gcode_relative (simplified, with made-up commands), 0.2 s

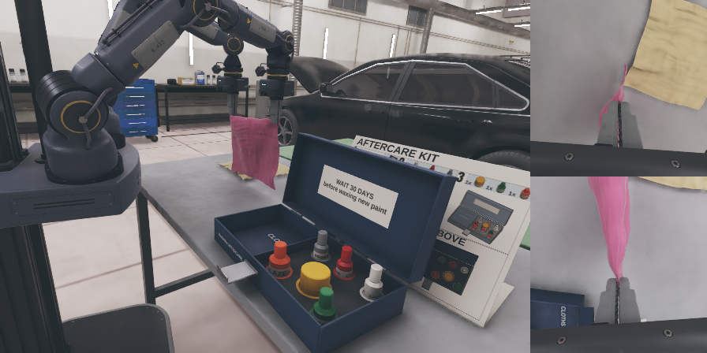R 586 -46 259, 0 0 -100, 92 38 0, 2. L 507 157 259, 0 0 -100, 92 39 0, 2. Base. Camera 180 -953 403, 37 87 -32, 93 -37 4

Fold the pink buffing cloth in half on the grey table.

T1 G91 G1 X10.0 Y-25.2 Z0.1 A0.0 B0.1 C1.0 S0.0
T2 G91 G1 X4.6 Y-27.6 Z0.5 A0.1 B0.1 C0.7 S0.0
